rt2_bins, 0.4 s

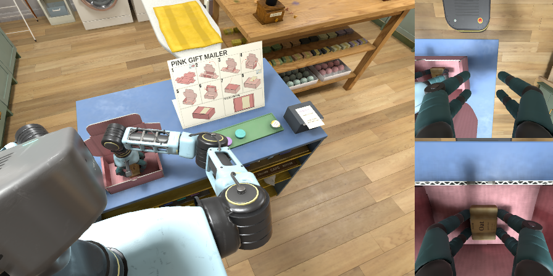R 458 1 822, 0 0 -100, -1 100 0, 41, tips 19 -29 131, 19 28 131, -19 28 131, -19 -29 131. L 419 159 938, 0 0 -100, 0 100 0, 46, tips 19 31 131, 19 -31 131, -19 -31 131, -19 31 131. Base. Camera -8 -121 1627, 52 -21 -83, -35 -94 2

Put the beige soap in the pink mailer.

0 128 129 129 128 128 128 157 128 118 130 128 142 131 128 142 131 128 115 130 128 128 128 128 128 128 151 128 128 128 128 128 128 128 128 128 128 128 128 128 128 128
